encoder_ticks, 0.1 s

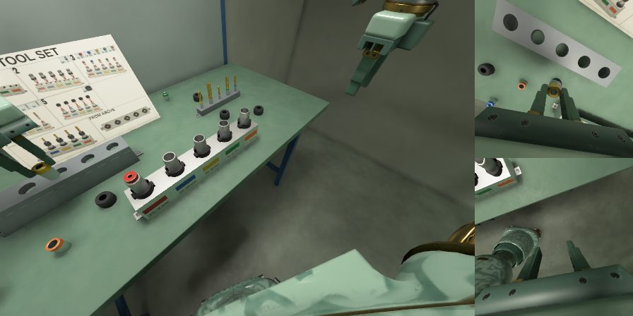R joints 158 70 -120 107 163 -134 64, 433 -388 251, 0 0 -100, 36 -93 0, 49. L joints 128 57 -103 105 -115 115 -132, 505 301 161, 0 1 -100, 64 -77 0, 25. Torso joints 215. Base. Camera 194 -24 421, 59 -20 -78, -32 -95 0
3850,2840,681,3263,3903,521,2779,49,3500,2698,877,3239,744,3358,545,25,215,0,0,2048

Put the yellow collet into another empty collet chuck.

3850,2841,681,3264,3903,521,2779,49,3483,2609,910,3241,771,3347,575,0,215,0,0,2048
